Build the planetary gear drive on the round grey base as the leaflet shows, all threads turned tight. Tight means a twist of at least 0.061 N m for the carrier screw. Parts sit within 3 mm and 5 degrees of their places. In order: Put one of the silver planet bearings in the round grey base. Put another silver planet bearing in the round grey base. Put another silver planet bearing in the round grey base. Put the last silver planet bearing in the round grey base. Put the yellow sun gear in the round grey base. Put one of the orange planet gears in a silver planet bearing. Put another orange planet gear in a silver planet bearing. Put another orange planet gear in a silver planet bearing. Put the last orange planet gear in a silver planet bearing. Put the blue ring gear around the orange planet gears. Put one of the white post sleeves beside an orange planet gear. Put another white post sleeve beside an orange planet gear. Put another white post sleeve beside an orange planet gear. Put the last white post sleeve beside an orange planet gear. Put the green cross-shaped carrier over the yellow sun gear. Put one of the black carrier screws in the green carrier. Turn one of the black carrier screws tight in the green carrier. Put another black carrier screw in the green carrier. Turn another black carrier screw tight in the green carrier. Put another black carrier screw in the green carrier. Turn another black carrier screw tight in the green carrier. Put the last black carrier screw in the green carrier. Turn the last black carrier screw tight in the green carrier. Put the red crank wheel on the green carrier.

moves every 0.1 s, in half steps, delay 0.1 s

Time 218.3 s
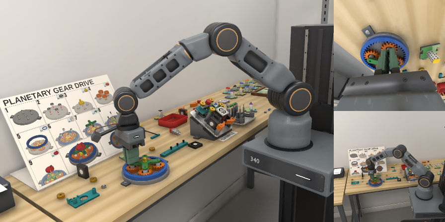C517 R466608479500600500444500583006e539521496

hold
R500500500500500500510
R500500500500500500506
hold
hold
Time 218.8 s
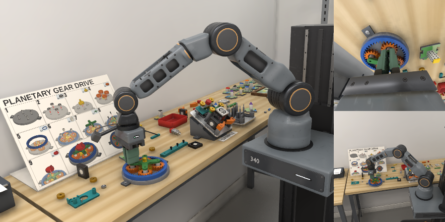C517 R466608479500600500445500583011e540521496

hold
hold
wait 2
R500500500500454500500
R500500500500410500500
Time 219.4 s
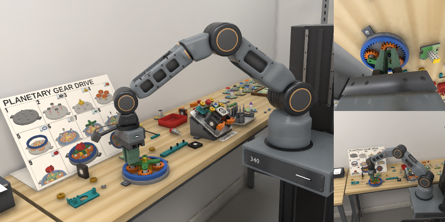C517 R466608479500600500445500583012e540521496

R500500500500396500500
R500500500500394500500
R500500500500394500500
R500500500500394500488
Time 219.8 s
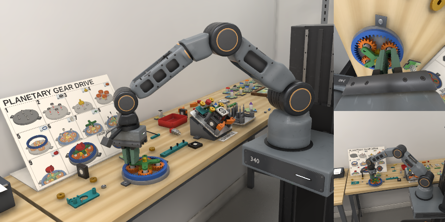C517 R466608479500600500403500525012e540521496

R500498500500394500500
R500498500500402500500
R500500500500438500500
hold
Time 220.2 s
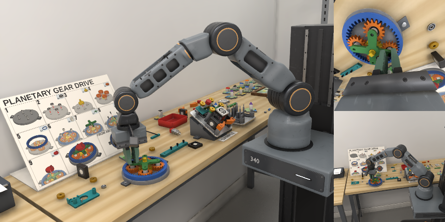C517 R466608479500600500413500450012e540521496

hold
hold
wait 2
R500500502500532500500
R500500502500566500500
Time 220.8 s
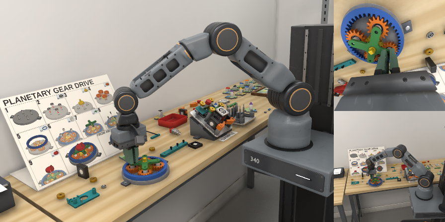C517 R466608479500600500418500442007e540521496

R500500502500580500500
R500500500500576500500
R500500500500546500500
R500500500500516500500
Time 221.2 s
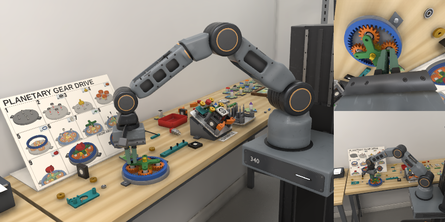C517 R466608479500600500400500491007e540521496

hold
hold
R500500500500522500500
R500500500500540500500
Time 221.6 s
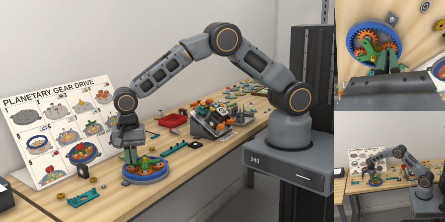C517 R466608479500600500400500499006e539521496

R500500500500530500500
hold
hold
R500500500500522500500
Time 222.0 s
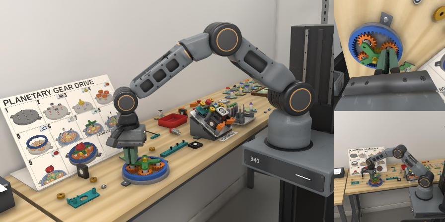C517 R466608479500600500402500518006e539521496

R500500500500540500500
R500500500500530500500
R500500500500512500500
hold
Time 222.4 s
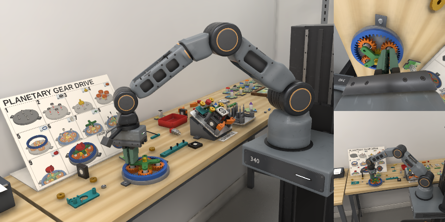C517 R466608479500600500407500536006e540521496

hold
R500500500500500500510
hold
hold
hold
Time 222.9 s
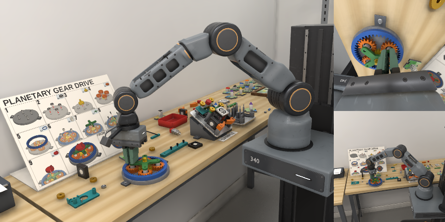C517 R466608479500600500407500537010e540521496

hold
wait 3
R500500500500460500500
R500500500500418500500
R500500500500404500500
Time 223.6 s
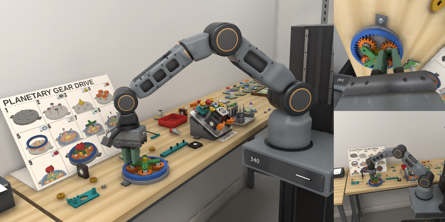C517 R466608479500600500403500526016e540521496

R500500500500404500500
R500500500500404500500
R500500500500402500500
R500500500500402500500
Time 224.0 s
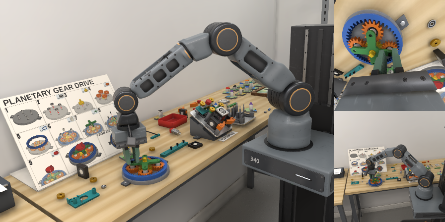C517 R466608479500600500411500455016e540521496

R500500500500410500500
R500500500500444500500
R500500500500480500500
hold
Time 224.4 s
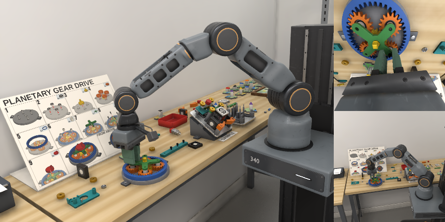C517 R466608479500600500452500412016e540521496

hold
R500488500
R500474502500498500500
R508460510500488500500
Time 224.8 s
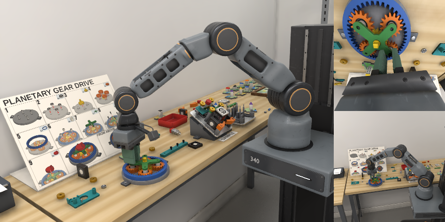C517 R466607479500600500453500411016e540520496

R518456522500476500500
R532470538500468500500
R541490550500466498500
R545500556500466498500
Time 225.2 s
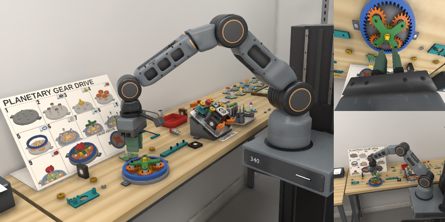C517 R470600484499600500468499405016e545514499

R545500556502466500500
R547498556502466500500
R547500556500466500500
R545500556500466498500
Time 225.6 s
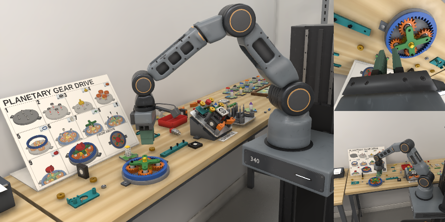C517 R480599496500600500494500400016e553508504

R545500554500466498500
R545500554500466500500
R545502554500466500500
R541514548502468500500
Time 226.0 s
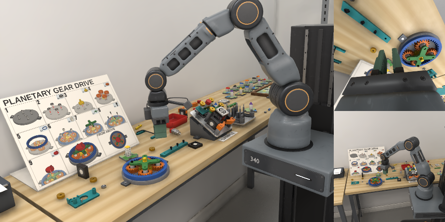C517 R490600508500600499519500402016e560503508

R532528540502470500500
R518530524500478498500
R508526510500488498500
hold
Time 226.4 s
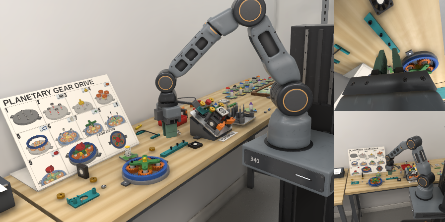C517 R497604516500600500540500408016e562502511

R500504500
hold
hold
R500516498
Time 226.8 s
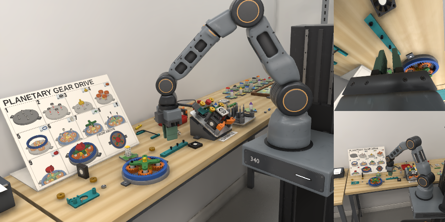C517 R497606516500600500542500409016e561503511

R502534496
R500540498
R500534500
R500522500
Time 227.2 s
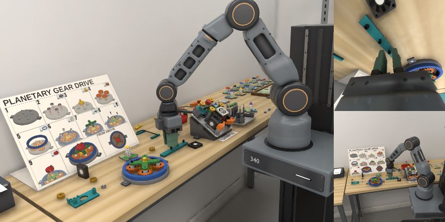C517 R497613516500600500542500409016e558504512

R500510500
hold
hold
R500500500500500500484
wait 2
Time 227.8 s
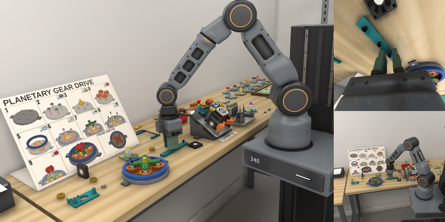C517 R497615516500600500542500409016e556506512

hold
hold
hold
hold
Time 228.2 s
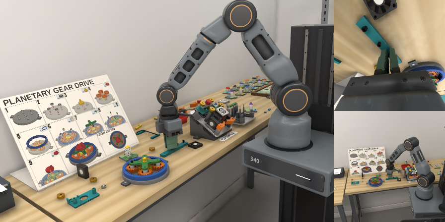C517 R497615516500600500542500409007e556506512

hold
R500494500
R500488500
R500476500
R500466498500496500500
R500458496500484500500
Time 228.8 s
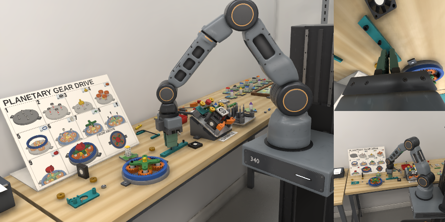C517 R497612516500600500542500409007e558505512

R498454494500470500500
R496456488500464500500
R494458480500462500500
R490466470500462500500
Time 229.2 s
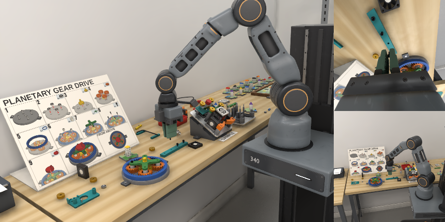C517 R497603515500600500558500419007e563502511

R488474462500464500500
R486484456500464500500
R488492454500462500500
R486498454500462500500
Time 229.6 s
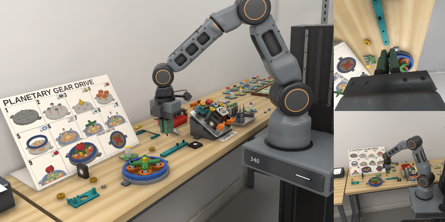C517 R494597507500600500579500438007e565501508

R486500454500462500500
R486500454500462500500
R486500454498464500500
R486500454498464500500
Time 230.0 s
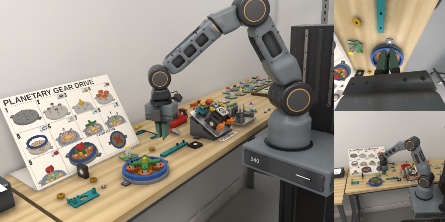C517 R491596497500600501593500463007e562502505

R485500452500462500500
R485502452500462500500
R486508456500464500500
R488520464500464500500
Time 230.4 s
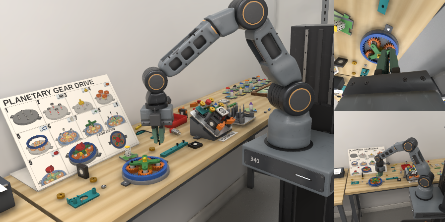C517 R488597486500600500600500491007e559504501

R492530472500466500500
R496532484500476500500
R500526494500486500500
R500514500
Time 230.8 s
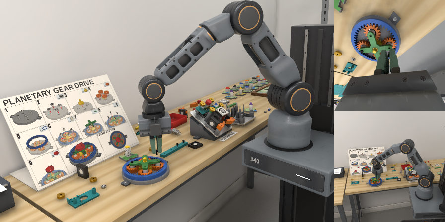C517 R486602480500600500599500515007e555507498

hold
hold
hold
R500502500
R500506500
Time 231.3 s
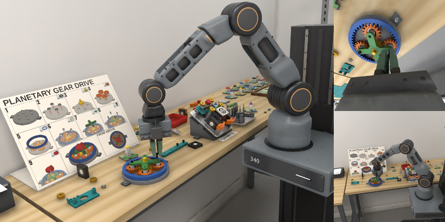C517 R486604480500600500598500517007e554508498

R500510500
R500510500
R500510500
R500510500
